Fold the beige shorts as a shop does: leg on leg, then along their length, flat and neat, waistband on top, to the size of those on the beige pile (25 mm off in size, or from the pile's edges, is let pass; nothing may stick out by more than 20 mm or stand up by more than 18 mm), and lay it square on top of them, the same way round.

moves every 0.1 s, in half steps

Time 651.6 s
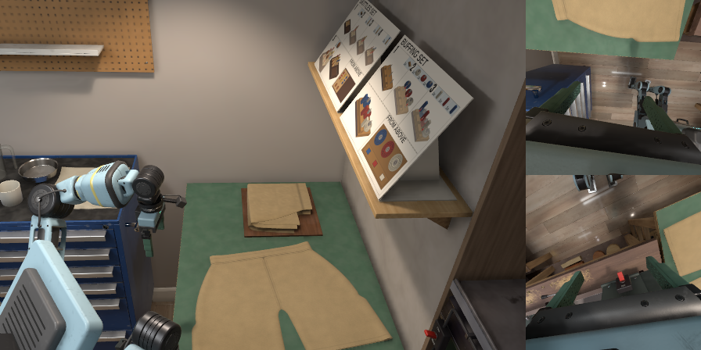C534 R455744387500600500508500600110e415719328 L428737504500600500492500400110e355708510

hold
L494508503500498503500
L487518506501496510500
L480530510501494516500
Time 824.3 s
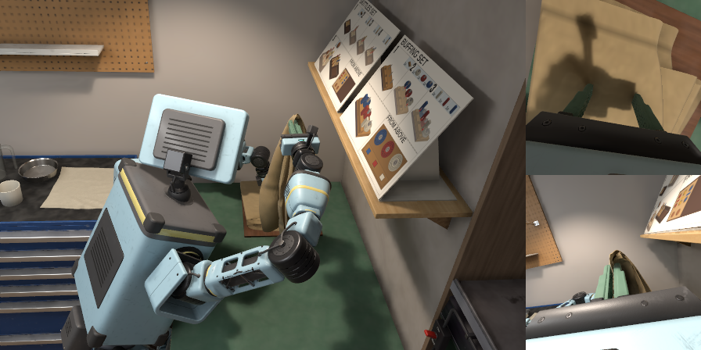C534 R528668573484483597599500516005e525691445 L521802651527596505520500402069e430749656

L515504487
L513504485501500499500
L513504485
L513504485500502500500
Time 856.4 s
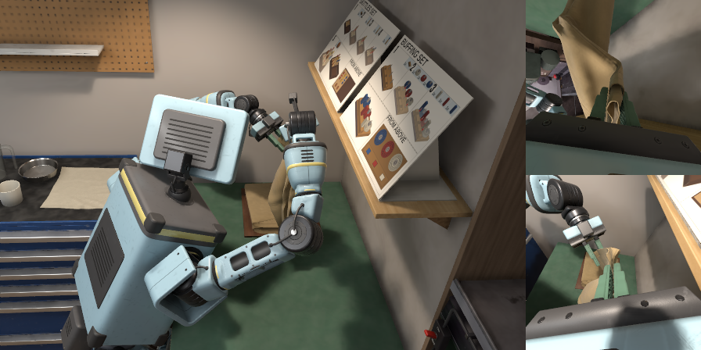C534 R532675574502553585588459524005e531695468 L528705595568545442572474564020e423706652

hold
hold
hold
hold
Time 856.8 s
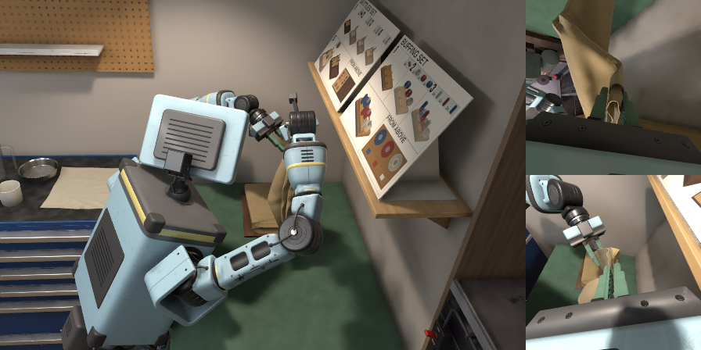C534 R532675574502553585588459524005e531696468 L528705595568545442572474564020e423706652

hold
hold
hold
hold
hold
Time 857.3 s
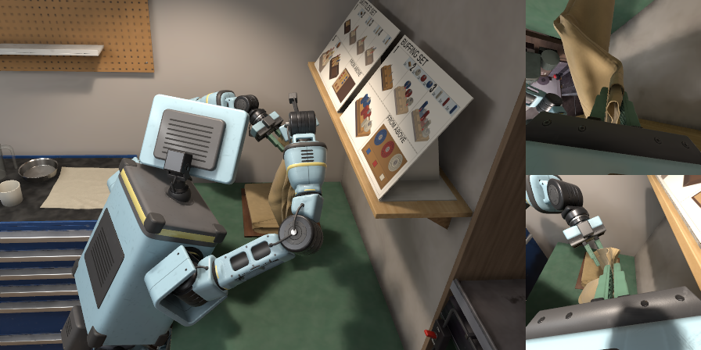C534 R532675574502553585588459524005e531696468 L528705595568545442572474564020e423706652

hold
hold
hold
hold
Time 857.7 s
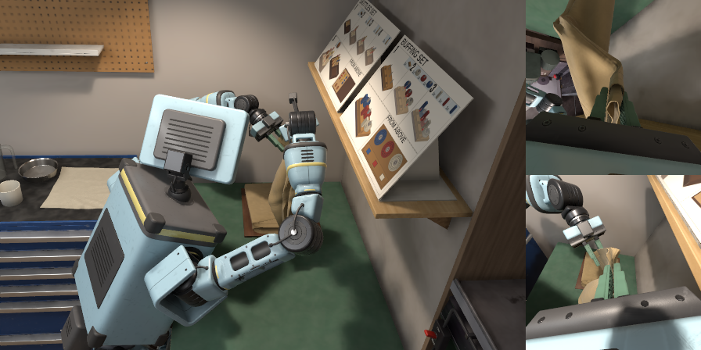C534 R532675574502553585588459524005e531696468 L528705595568545442572474564020e423706652

hold
hold
hold
hold
hold
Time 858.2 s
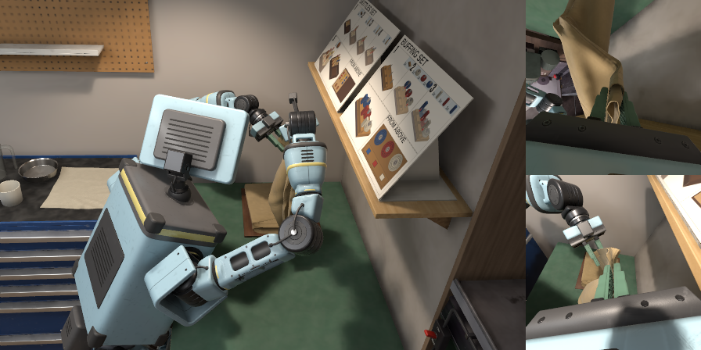C534 R532675574502553585588459524005e531696468 L528705595568545442572474564020e423706652

R500500500506506503500 L497496508506502503500
R500502503510510508500 L495492515511504506500
R501502501512512511500 L494488517515506508500e516494494
R501502501512512511500 L495488515514506509500e520496492
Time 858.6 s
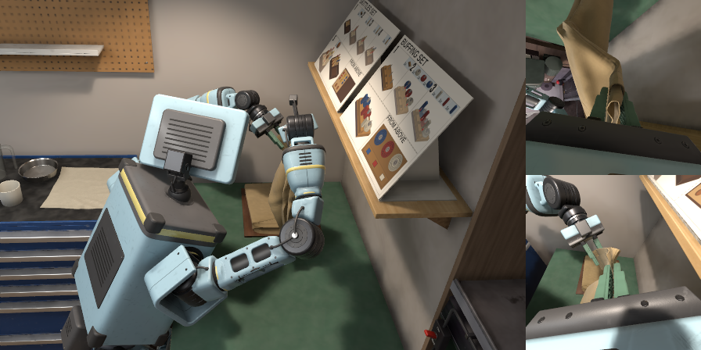C534 R532676575505549587591462517005e531697466 L527704598564552443575473560020e425705651

R501502501512510511500 L496490517514506509500e519494491
R500504503511510509500 L495490515514504506500e516492491
R499502501511510509500 L495488513514504506500e516492491
R499500501511510509500 L494488514512504508500e517490490
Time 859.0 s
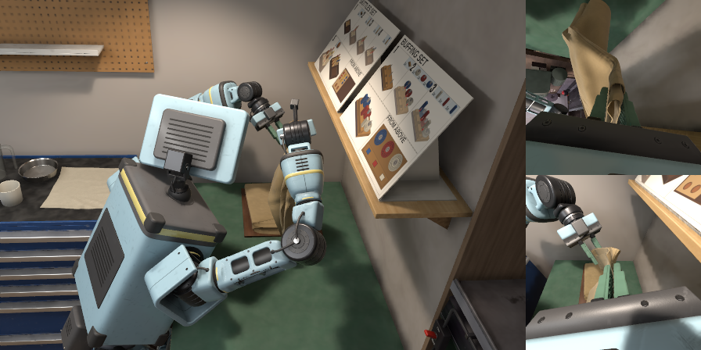C534 R532677575508542591594467506005e532698462 L526701601559561446579471554020e429704649

R500500500510508508500 L495488513512504508500
R501502501508508509500 L497490511511504506500
R501502501508510509500 L497490511511504506500
R499502501508508506500 L495490510510504508500e516492488
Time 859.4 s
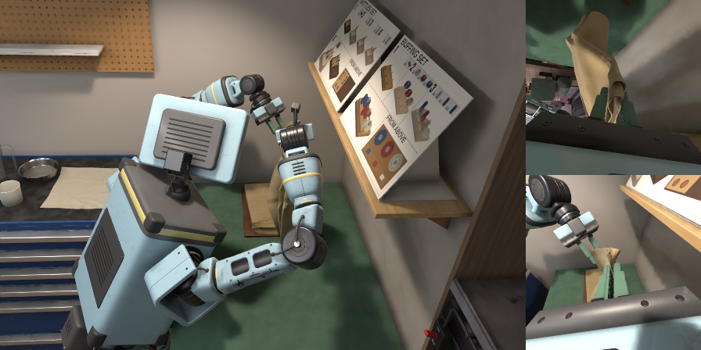C534 R532677576512536592596474498005e533699460 L525699604554568450582471549020e432701646

R499500501508508506500 L495490507508504506500e517496490
R501500501508506506500 L498492507508502503500e516498491
R501500501507506505500e498498491 L498492507508502503500
R500500500504506504500 L497494506507502505500
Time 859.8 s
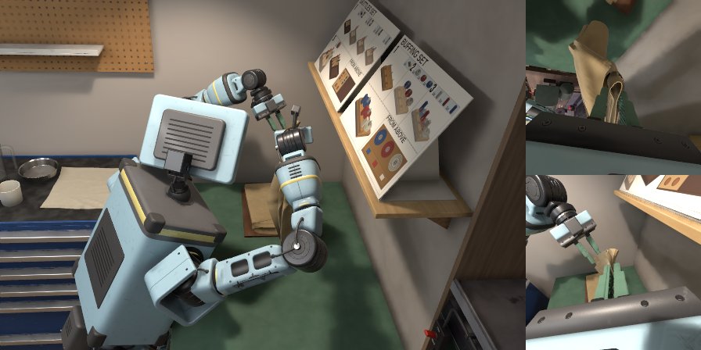C534 R532677576514532594597477493005e533699458 L525698605550572453584471546020e435700644

R499498499503504503500 L497496503
hold
hold
hold
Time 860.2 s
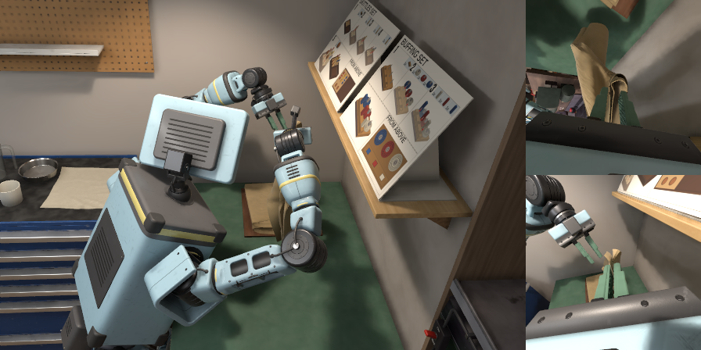C534 R532677576516531594597479490005e532699458 L524697606549574454585472544020e435699643

hold
hold
hold
hold
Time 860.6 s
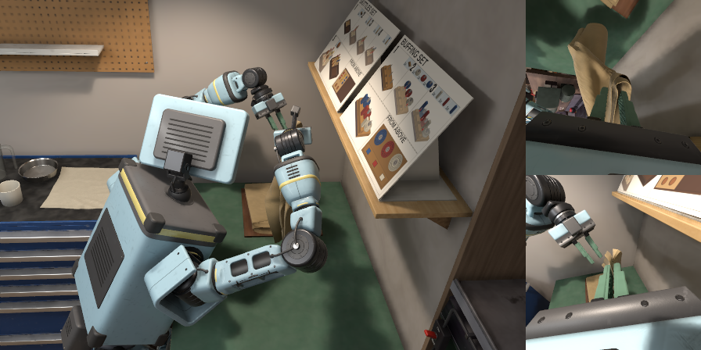C534 R532677576516531594597479490005e532699458 L524697606549574454585472544020e435699643

hold
hold
hold
hold
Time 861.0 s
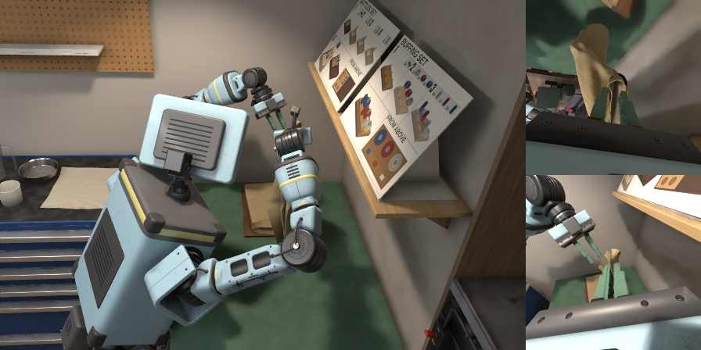C534 R532677576516531594597479490005e532699458 L524697606549574454585472544020e435699643

hold
hold
hold
hold
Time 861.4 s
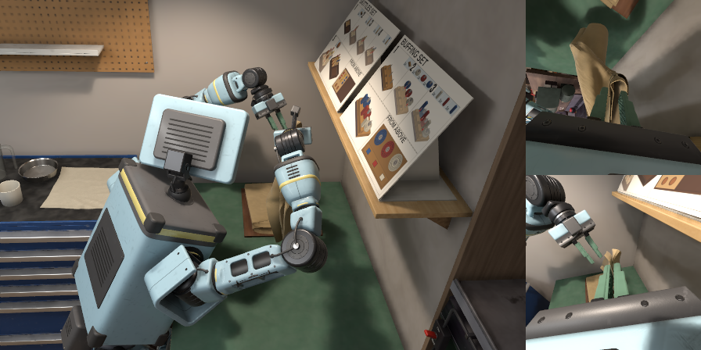C534 R532677576516531594597479490005e532699458 L524697606549574454585472544020e435699643

hold
hold
hold
hold
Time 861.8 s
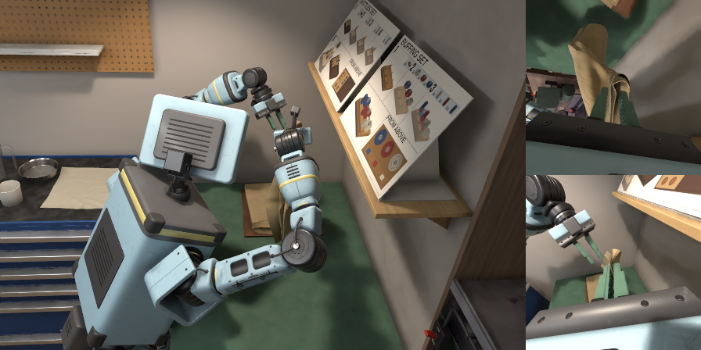C534 R532677576516531594597479490005e532699458 L524697606549574454585472544020e435699643

hold
hold
hold
hold
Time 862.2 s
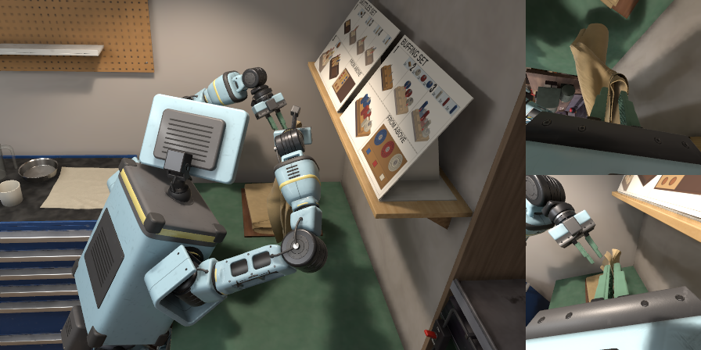C534 R532677576516531594597479490005e532699458 L524697606549574454585472544020e435699643

hold
hold
hold
hold
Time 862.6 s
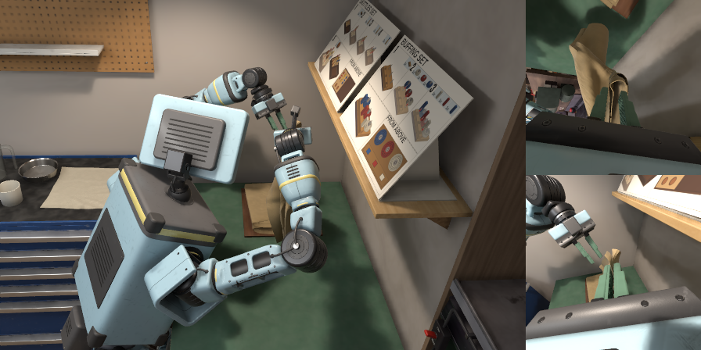C534 R532677576516531594597479490005e532699458 L524697606549574454585472544020e435699643

hold
hold
hold
hold
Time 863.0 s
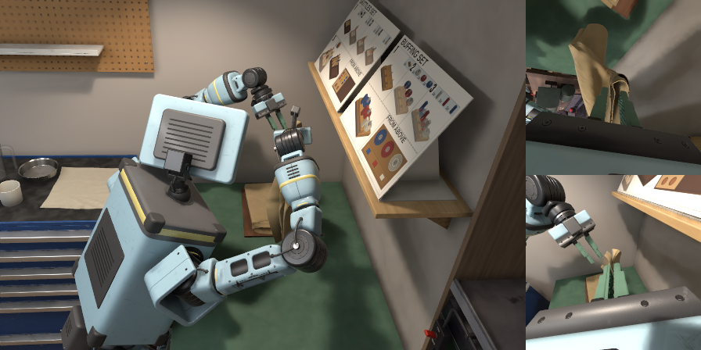C534 R532677576516531594597479490005e532699458 L524697606549574454585472544020e435699643

hold
hold
L499498501497502500500
L497496503494504500515
L500498506490506501500
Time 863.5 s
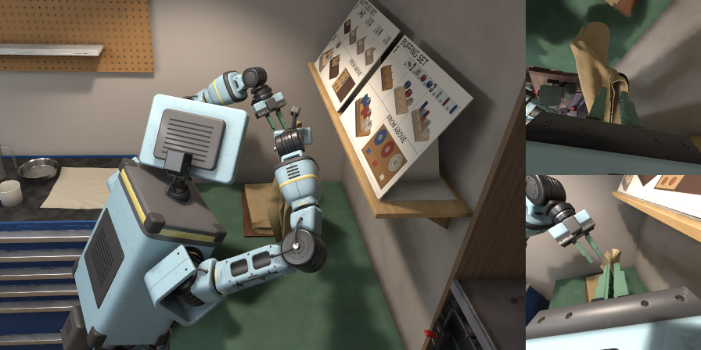C534 R532677576516531594597479490005e532699458 L524696606548573451586473543030e436700644

L501500507489508502527
L505506509487510501500
L509512510486510499516
L511518512484510501500
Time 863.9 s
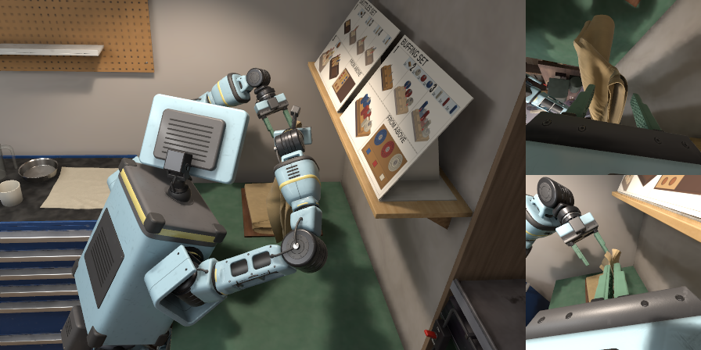C534 R532677576516531594597479490005e532699458 L525698609544567440589477540065e438703645

L514520512486510502506
L515522508486510502500
L513520505484510501500
L510516502487510501500
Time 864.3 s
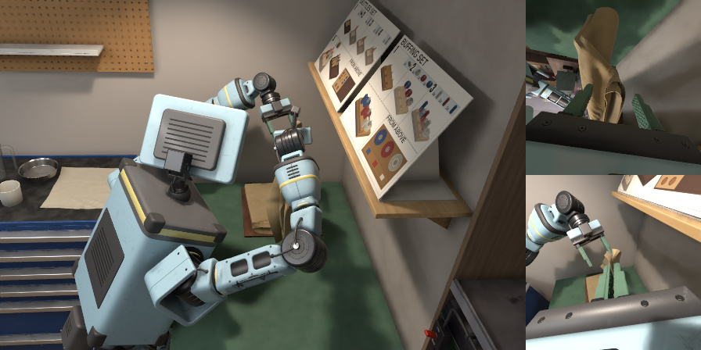C534 R532678576516531594597479490005e532699458 L528703610538561430592483535070e442709645

L507512502487508501500
L504508499490506501500
L503504497493504501500
hold
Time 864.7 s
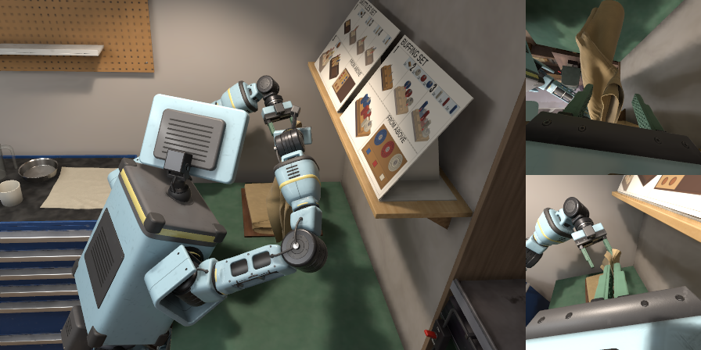C534 R532677576516531594597479490005e532699458 L529704610535556425594485532070e444712645

hold
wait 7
L500500497
L500502494
L502502490
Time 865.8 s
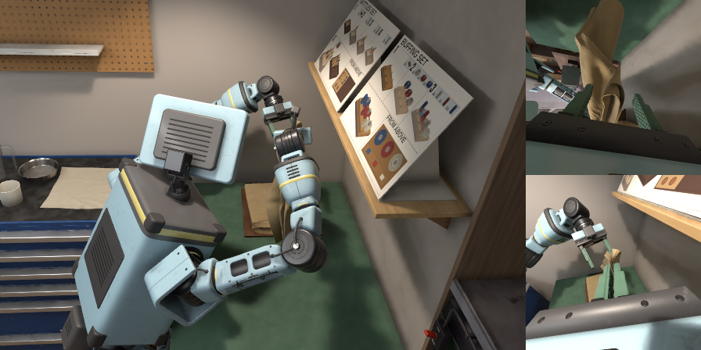C534 R532677576516531594597479490005e532699458 L529704609535556425593485532070e444712645

L502504487
L504506483
L505506482
L505508479
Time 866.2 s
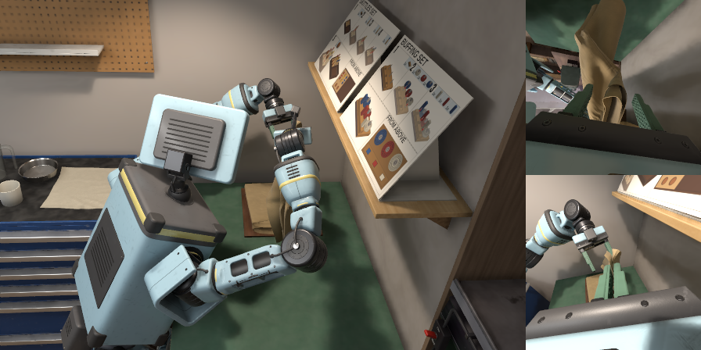C534 R532677576516531594597479490005e532699458 L530705607535556425594485532070e445713645

L507512478
L510514478
L508514476e504502499
L508514479e504500499
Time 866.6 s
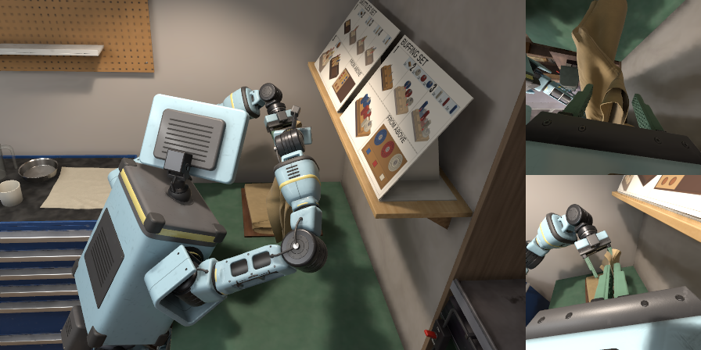C534 R532677576516531594597479490005e532699458 L532708602535556425594485532070e446714645

L507512480e504502499
L506512483e504502499
L505510487
hold
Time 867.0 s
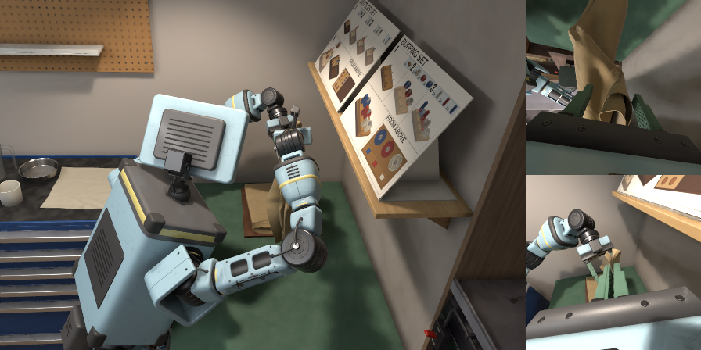C534 R532678576516531594597479490005e532699458 L533711597535556425594486532070e446714645

hold
L500500500499502499486
hold
L500500500500500500500
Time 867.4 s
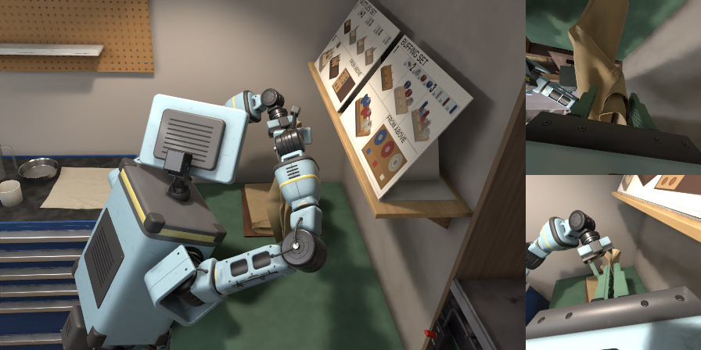C534 R532677576516531594597479490005e532699458 L534711597534556424594485532056e447714645

hold
hold
L500500500500500500488
hold
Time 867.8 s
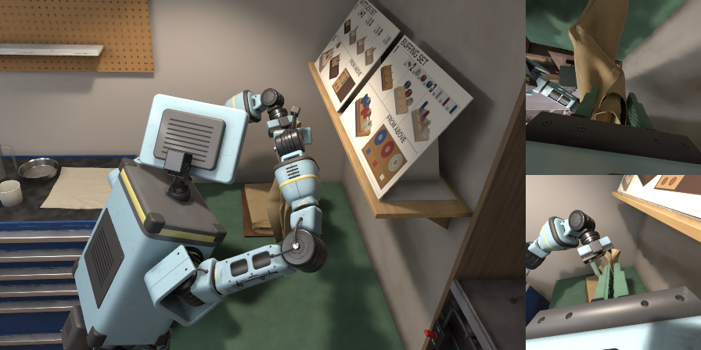C534 R532677576516531594597479490005e532699458 L534711597535556425594485532044e447714645

L500500500500500500490
L500500500500500500490
L500500500500500500497
hold
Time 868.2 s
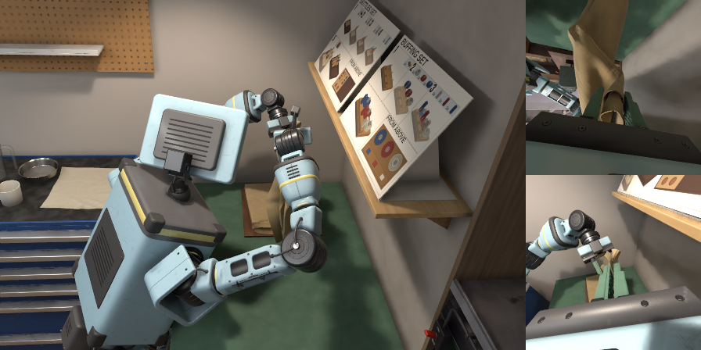C534 R532677576516531594597479490005e532699458 L534711597534556425594485532032e447714645

hold
hold
L500500500500500500490
hold
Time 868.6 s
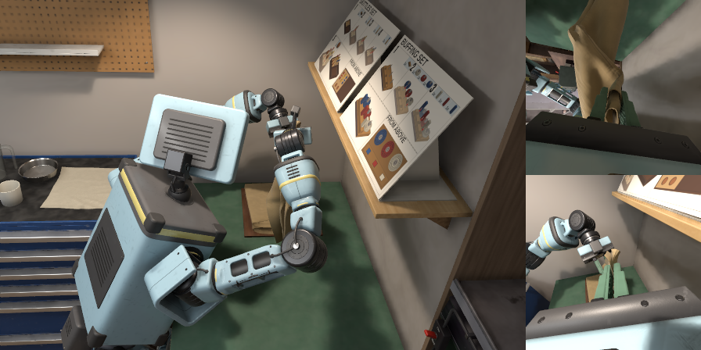C534 R532677576516531594597479490005e532699458 L534711597534556425594485532021e447714645

hold
hold
L500498500500500500490
L500498500500500500490
hold
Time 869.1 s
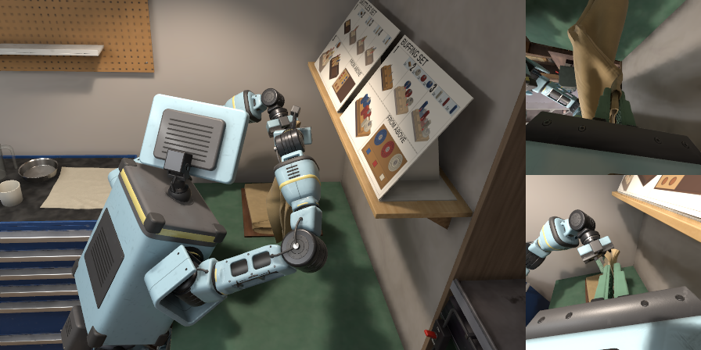C534 R532677576516531594597479490005e532699458 L534711597534556424594485532011e447714645

L499500499
L499500499500500500494
L500500500500500500494
hold
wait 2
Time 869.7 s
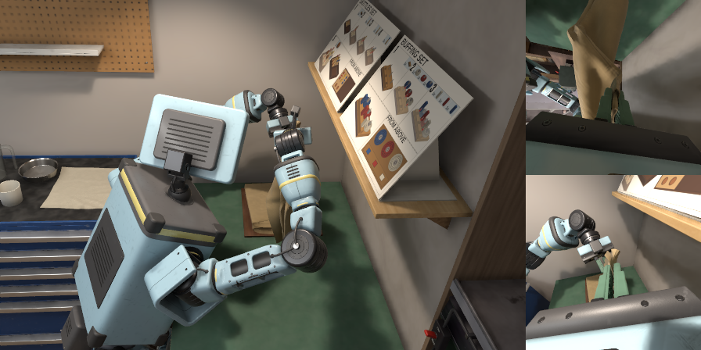C534 R532677576516531594597479490005e532699458 L534711597534556424594485532008e447714645

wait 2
R500500500503500500500 L500498503501500499500
R500500500504500502500 L500496506502498496500
L500494508503498494500
R500498500504500502500 L500494508505498493500
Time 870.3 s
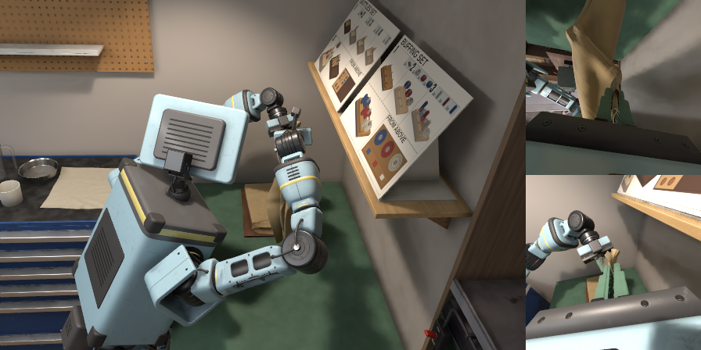C534 R532678576516530594597480490005e533699457 L534710598537556426593483532008e446714645

R500498500506502503500 L500494508505496493500
R503500500506502503500 L501492510505496493500
R503498500506500503500 L501490510505496490500
R503500500507500505500 L501490510506496489500
